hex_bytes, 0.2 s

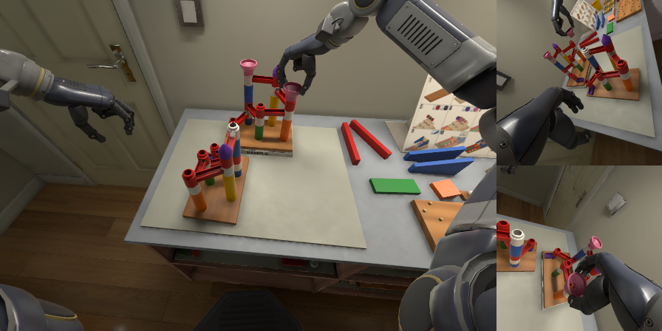R 122 290 502, 0 100 0, -74 0 67, 44, tips 15 19 124, 25 78 125, 6 79 125, -10 43 56, -22 42 51. L -317 324 356, 0 100 1, -84 0 -54, 43, tips 15 -18 124, 24 -75 125, 6 -76 125, -10 -40 66, -22 -39 60. Base. Camera 1397, 0 78 62, 100 0 0

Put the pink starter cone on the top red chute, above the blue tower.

A3F8A37AE800800800B178008008008008008008008008008008008008008008008008008008008008008DA800800800800800800800800800800800800800800800800800800
